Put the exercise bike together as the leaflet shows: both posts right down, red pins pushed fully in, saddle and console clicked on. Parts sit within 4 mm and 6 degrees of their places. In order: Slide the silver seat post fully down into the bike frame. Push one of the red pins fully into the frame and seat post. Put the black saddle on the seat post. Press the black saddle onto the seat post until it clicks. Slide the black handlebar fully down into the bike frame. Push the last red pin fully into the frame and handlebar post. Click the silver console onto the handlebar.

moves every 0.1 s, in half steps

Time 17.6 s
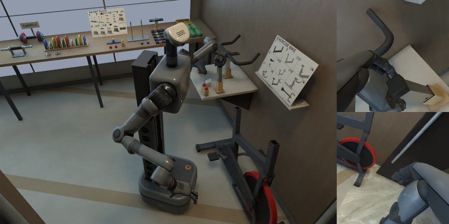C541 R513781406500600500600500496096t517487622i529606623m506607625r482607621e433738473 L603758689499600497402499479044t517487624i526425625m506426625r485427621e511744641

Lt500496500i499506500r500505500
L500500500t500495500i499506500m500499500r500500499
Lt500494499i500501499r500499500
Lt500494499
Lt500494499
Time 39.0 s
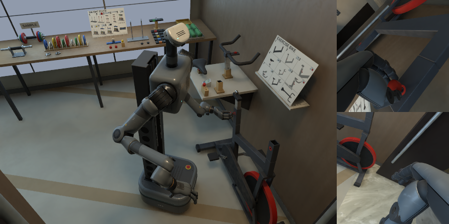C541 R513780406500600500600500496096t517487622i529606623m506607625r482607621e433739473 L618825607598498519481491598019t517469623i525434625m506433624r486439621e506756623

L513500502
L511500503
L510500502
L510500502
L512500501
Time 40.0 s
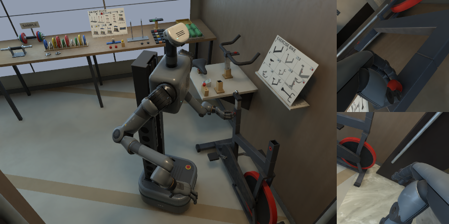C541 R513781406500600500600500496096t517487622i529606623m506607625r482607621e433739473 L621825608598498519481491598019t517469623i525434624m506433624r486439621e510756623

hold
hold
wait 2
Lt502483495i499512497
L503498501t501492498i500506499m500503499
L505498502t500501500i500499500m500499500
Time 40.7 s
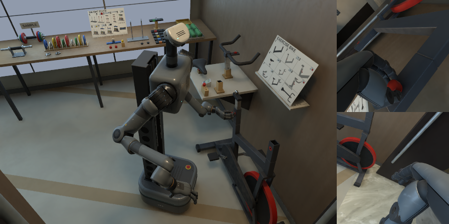C541 R513780406500600500600500496096t517487622i529606623m506607625r482607621e433739473 L622825608598498519481491598020t516470623i525434625m506433624r486439621e510756623

Lr500499500
Lt500502500i500498500m500498500r500498500
Lt500502500i500498500m500498500r500497500
Lt500503500i500497500m500497500r500496500
Lt500510500i501491500m500491500r499488500
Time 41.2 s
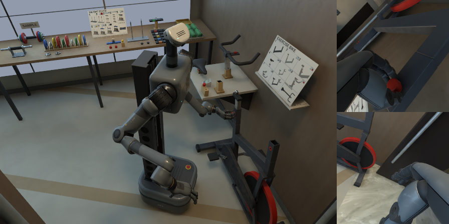C541 R513780406500600500600500496096t517487622i529606623m506607625r482607621e433739473 L622825608598498519481491598027t516473623i526430625m506429624r486435621e510756623

L495500498t500515500i501486500m500487500r499484500
L479502495t500519500i502483500m500483500r498480500
L460500492498498501500t500519500i502483500m500482500r498482500
L443496491497494504500t500519500i502483500m500482500r498480500
L435490496497486508500t501519499i501486500m500482500r498482500
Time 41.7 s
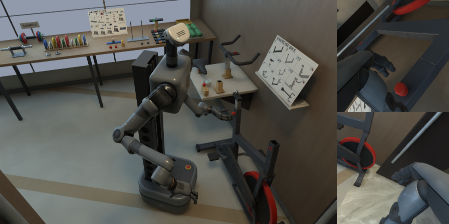C541 R513780406500600500600500496096t517487622i529606623m506607625r482607621e433739473 L612825607597501522478492597080t516501624i528404625m506404625r483406622e503755622

L439470516494474514500t501515499i501490499m500487500r499484499
L453450543491466518500i501493499m500493500
L466436565488462520500t500503499
L476430583486462521500r500499500
L484430590486464521500
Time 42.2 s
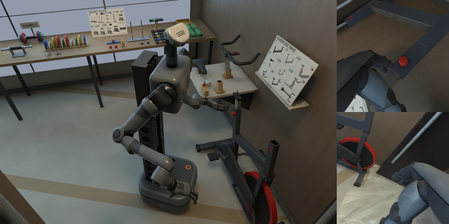C541 R513781406500600500600500496096t517487622i529606623m506607625r482607621e433739473 L601810623583522551449494586096t517512622i529395624m506394625r482394621e478746613

L489432594485464519500
L490434600482464518500
L491438599482466516500
L490442602481468515500
L490444605480468513500e510508502
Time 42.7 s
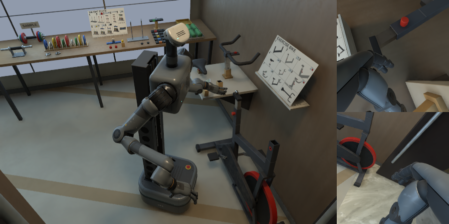C541 R513781406500600500600500496096t517487622i529606623m506607625r482607621e433739473 L598794652558544568425497566096t517512622i529395623m506394625r482394621e473743607

L491446607478468514500e516512514
L489450608476470515500e521510532
L486454611475470513500e523504549
L483458613474470511500
L481462614473468510500
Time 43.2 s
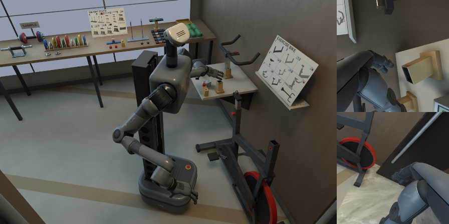C541 R513781406500600500600500496096t517487622i529606623m506607625r482607621e433739473 L593781682532567568409500543096t517512622i529395623m506394625r482394621e478744619

L478468613471470509500
L475472615469470510500
L473476616468470508500e534474568
L469484613469470505500
L467492610468470503500
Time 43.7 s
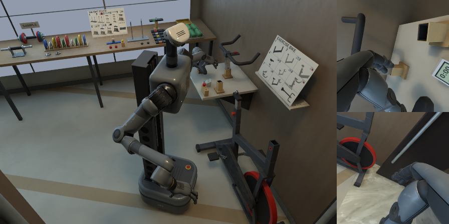C541 R513780406500600500600500496096t517487622i529606623m506607625r482607621e433739473 L585776713509586549401502515096t517512622i529395623m506394625r482394621e487736638

L466500606465470503500
L465506600465470503500
L467514587467472502500
L468522576469474501500
L473526557473478501500
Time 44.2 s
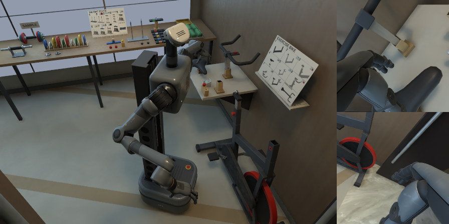C541 R513780406500600500600500496096t517487622i529606623m506607625r482607621e433739473 L576780737499598520401501488096t517512622i529395623m506394625r482394621e502729652

L479528538479482500500
L485526524484486499500
L490520512489490501500
L497510504496494500500
L498504501
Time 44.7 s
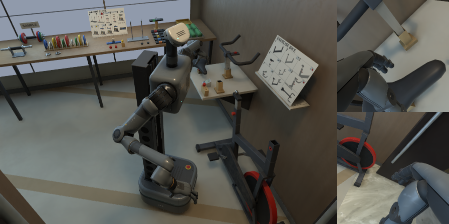C541 R513780406500600500600500496096t517487622i529606623m506607625r482607621e433739473 L573785741498600508402500478096t517512622i529395623m506394625r482394621e510726656

hold
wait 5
L498500501
hold
L500500500
hold
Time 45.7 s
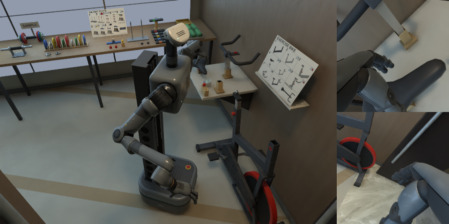C541 R513780406500600500600500496096t517487622i529606623m506607625r482607621e433739473 L573785741498600508402500478096t517512622i529395623m506394625r482394621e510727656

L500510500
L501526502500502500500
L504540503502502499500
L504552503502502499500
L501554502
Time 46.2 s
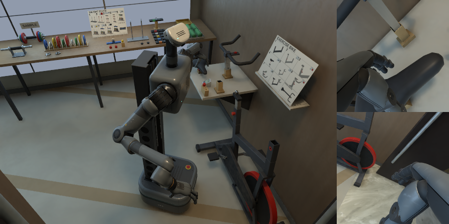C541 R513780406500600500600500496096t517487622i529606623m506607625r482607621e433739473 L573793742498600509402500479096t517512622i529395623m506394625r482394621e515728656

L501544502
L498536501
L498526501
L501516502
hold
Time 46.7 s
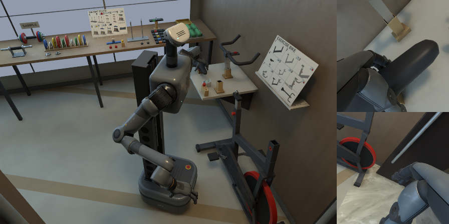C541 R513780406500600500600500496096t517487622i529606623m506607625r482607621e433739473 L573802742498600509402500479096t517512622i529395623m506394625r482394621e522729656

hold
hold
Lt500495502i499507502m500502500r500503500
Lt500492502i499509502m500504500
Li499508501m500504500r500501500
Lm500504500r500499500
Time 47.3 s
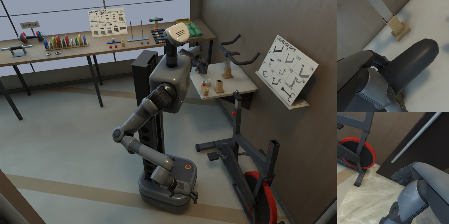C541 R513780406500600500600500496096t517487622i529606623m506607625r482607621e433739473 L573803742498600509402500479089t517506624i528403625m506397625r482396621e522729656

Li500503499m500504500
Li500504500m500504500
Lt500504499i500504500m500504500
Li499505500m500505500
Lm500505500
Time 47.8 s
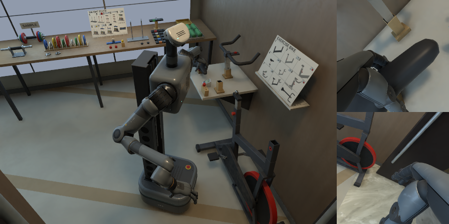C541 R513780406500600500600500496096t517487622i529606623m506607625r482607621e433739473 L573802742498600509402500479084t517507623i528409625m506403625r482395621e522729656

Li500505500m500505500
Li500505500m500505500
Li500505500m500505500
Lt500501500i500505500m500505500
Li500505500m500505500
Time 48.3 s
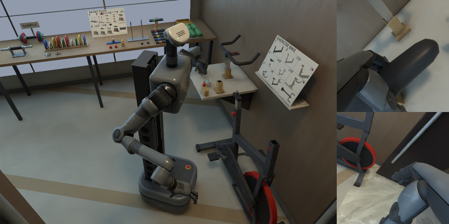C541 R513780406500600500600500496096t517487622i529606623m506607625r482607621e433739473 L573802742498600509402500479079t517509623i527416625m506411625r482395621e522729656

Li500505500m500505500
Li500505500m500505500
Li500505500m500505500
Li500505500m500505500
Li500505500m500505500
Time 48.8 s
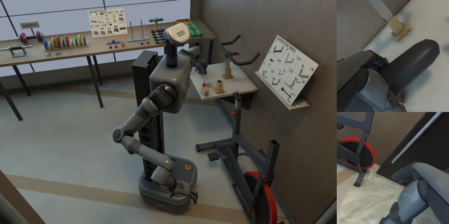C541 R513780406500600500600500496096t517487622i529606623m506607625r482607621e433739473 L573802742498600509402500479072t517509623i526423625m506418625r482395621e522729656

Li500505500m500505500
Lt500488502i500505499m500503499r500502501
Lt501464503i499516496m500508498r500505501
Lt503442496i498526492m500514496r501508502
Lt504444490i498526491m500515496r500508501
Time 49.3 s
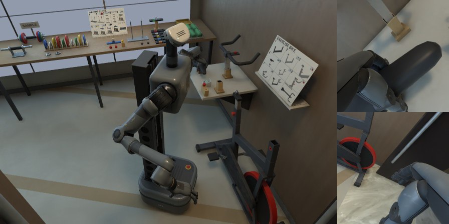C541 R513781406500600500600500496096t517487622i529606623m506607625r482607621e433739473 L573803742498600509402500479046t518490626i526431623m506424624r483398622e522729656

Lt503452487i498528489m500517495r500508501
Lt502456486i498529489m500518495r500508501
Lt502458487r500509501
Lt501460488i498527490
hold
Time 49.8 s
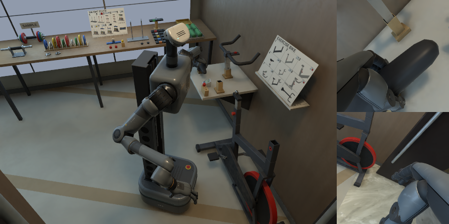C541 R513781406500600500600500496096t517487622i529606623m506607625r482607621e433739473 L574802742499600509402500479036t518482624i525434622m506426623r483403622e522729656

Lr500508500
L498492501
L498484501
L498470501i498524491m500513496r500508500
L498458501
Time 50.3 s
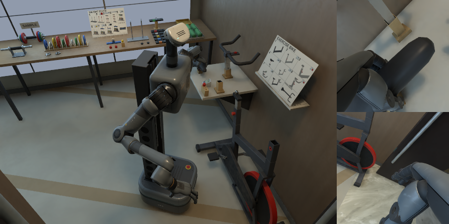C541 R513780406500600500600500496096t517487622i529606623m506607625r482607621e433739473 L573800742498600508402500479032t516481624i525436621m506429622r483406621e519729656

L500454500
L503460496t506459481i498527490m500520495r500510500
L505474497t506464481i498522493m500517497r500510499
R499502498 L504490498t506464482r500511499
Lt506464484i498520492m500512497r500510499
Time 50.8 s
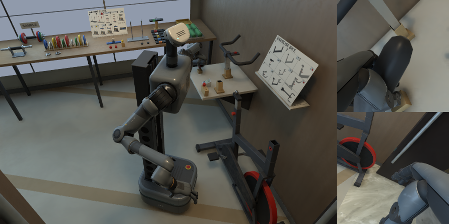C541 R513781406500600500600500496096t517487622i529606623m506607625r482607621e433739473 L573793742498600508402500479009t516472620i524449620m506443621r484415621e515728656

R500500500 Li498520491r500510499
L497492499t507461483i498520490m500509496r500509499
L501476493507500501500
L506460481514498504500
L513452457517496507500t506459482i498519491m500507497r500508499
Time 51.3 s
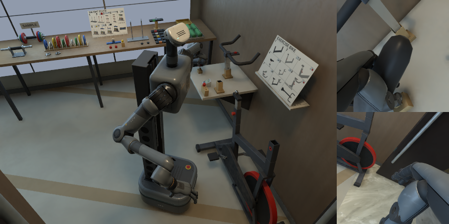C541 R513780406500600500600500496096t517487622i529606623m506607625r482607621e433739473 L574789740497599512402500479011t517475621i524450620m506445621r484418620e510729654

L520452431521496509500
L532460406523496508500
L543468389524498508500
L548476380523498508500i498520490r499508499
L548480380520498508500r499508499
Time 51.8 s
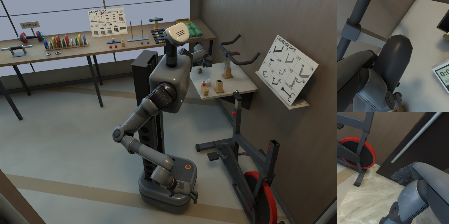C541 R513780406500600500600500496096t517487622i529606623m506607625r482607621e433739473 L582780715488595530403496475011t517475621i524450621m506445621r484419620e493736643

L550484381519498506500r499508499e499542455
L549484384516498505500r499508499
L549484384514500506500r499508499
L549484384512500505500r499508499
L550484385510500506500t506460483r499508499
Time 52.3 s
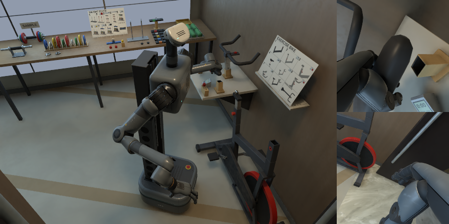C541 R513780406500600500600500496096t517487622i529606623m506607625r482607621e433739473 L595777683484589542404496472011t517475621i524450621m506445621r484419620e495746633

L550484388510502506500r499508499
L551482387507502505500r499508499
L552480389506502503500r499508499
L554478388r499508499
L554478388504502503500t505460483r499508499
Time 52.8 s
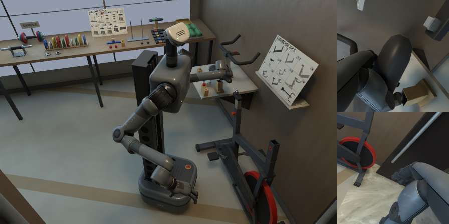C541 R513780406500600500600500496096t517487622i529606623m506607625r482607621e433739473 L609773652482586548404494473011t518475621i524450621m506445621r484419620e509753628

L555478390502504504500i498519491r498508499
L556476391499504503500r498507499
L553478395498504501500r498507499
L553480400496504500500i498520490r498507499
L547490414496504500500r498508499
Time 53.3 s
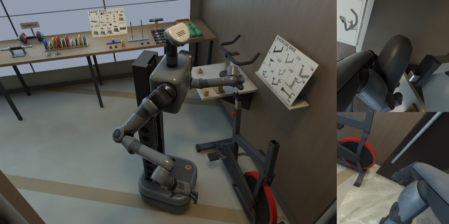C541 R513780406500600500600500496096t517487622i529606623m506607625r482607621e433739473 L624767623482587547403493476011t518475621i524449621m506445621r484419620e532758620

L539500432496506500500r498508499
L526514455i498519491r498507499
L514524475t504460484r498507499
L504518491r498508499
Lr498508499
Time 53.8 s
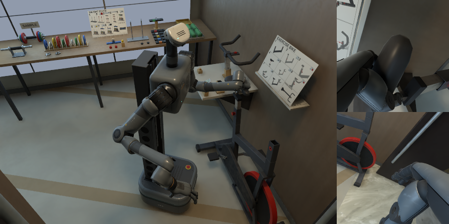C541 R513781406500600500600500496096t517487622i529606623m506607625r482607621e433739473 L631771612483588545403492479011t517475621i524449621m506445621r484419620e538759615

Lr498508499
Lr498508499
L499498498r498508499
L499502498r498508499
L500506500r498508499
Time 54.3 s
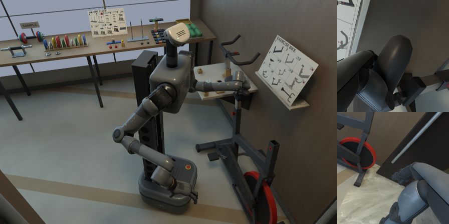C541 R513781406500600500600500496096t517487622i529606623m506607625r482607621e433739473 L631772612483588545403492479011t517475621i524449621m506445621r484419620e538759615

L500506500504500500500r498508499
L499508498r498508499
L499508498r498508499
L499508498502502499500r498508499
L499508498r498508499
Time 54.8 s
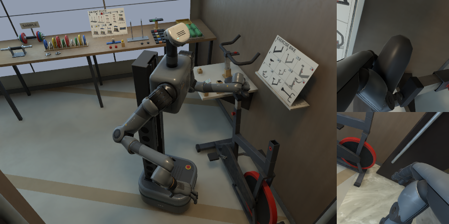C541 R513781406500600500600500496096t517487622i529606623m506607625r482607621e433739473 L631775612484588546402493480011t517475621i524449621m506445621r484419620e536760615

L499508498r498508499
L500508500r498508499
L501506502r498508499
L501504506r498508499
L501504506r498508499
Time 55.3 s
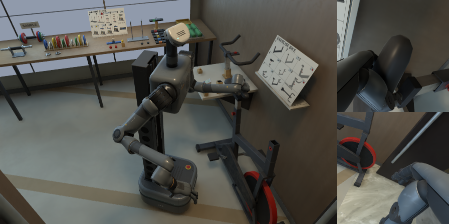C541 R513781406500600500600500496096t517487622i529606623m506607625r482607621e433739473 L631778613484588546402493480011t517475621i524449621m506445621r484419620e535760616

L501506502i498520490r498508499e500498509
L499506498r498508499
L498506496t505461485r498508499
L498508496i498519491r498508499
L498510496m500507497r498507499
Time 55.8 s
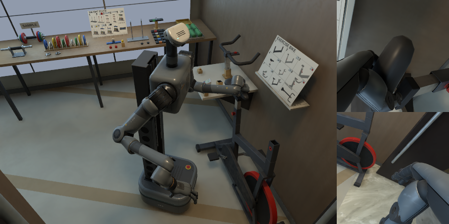C541 R513780406500600500600500496096t517487622i529606623m506607625r482607621e433739473 L631780612484587546402493480010t516475621i524449621m506446621r484421620e535759617

L499510498r498507499
L499512498i498520490r498507499
L501512497r498507499
Lr498507499
L499498498r498506499
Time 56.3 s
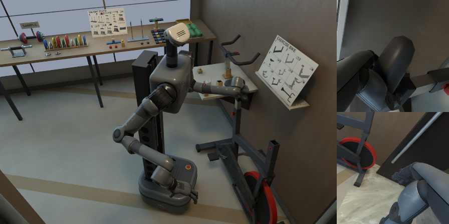C541 R513780406500600500600500496096t517487622i529606623m506607625r482607621e433739473 L631783612484587546402493480010t516475621i524450621m506447621r485422620e534760616

Lr498506499
Lr498506499
Lr498506499
Lr498506499
Li498520490r498506499
L501494497t507461485r498506499
Lr498506499
Lr498506499
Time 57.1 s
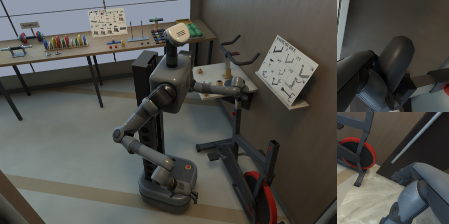C541 R513780406500600500600500496096t517487622i529606623m506607625r482607621e433739473 L631783612484588546402493480010t516475621i524450620m506447621r485422619e534760616

Lr498506499
Lr498506499
L499500498500500500500t503479495i499510496m500503499r499503500
Lt499500500i500499500m500501500r500500501
Lt500501500m500499500r500499500
Li500499500m500498500r500498500
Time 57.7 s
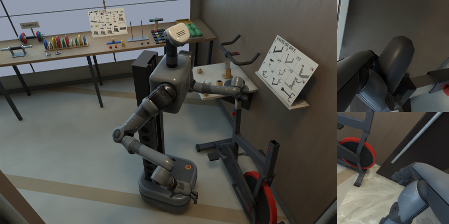C541 R513780406500600500600500496096t517487622i529606623m506607625r482607621e433739473 L631783612484588545402493480015t516479622i524448621m506446621r485421620e534760616

Lt500499500i500499500m500498500r500498499
L499496498t500500499i500498500m500497500r500497500
Lt500508501i502483503m500484502r499491500
Lt501516502i503470503m500477502r499487500
Lt501521502i503468502m500473502r498481500
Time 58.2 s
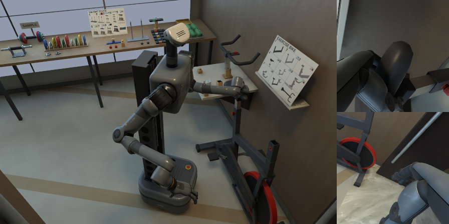C541 R513781406500600500600500496096t517487622i529606623m506607625r482607621e433739473 L631783612484588545402493480037t516486622i525432624m506431623r484411620e534760616

Lt500519501i502475501m500475501r498476499
Lt500516500i502482501m500480501r499488500
Lt500509500r500495500
Lt500502500r500502501
Lt500497500m500498500r500502501
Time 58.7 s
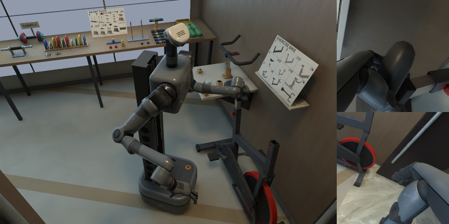C541 R513781406500600500600500496096t517487622i529606623m506607625r482607621e433739473 L631783612484588546402493480088t517508623i528403625m506403625r482392620e534760616

Lt500496500r500503501
Lr500504500
Lr500504500
Lr500504500
Lr500504500
L501490497r500504500
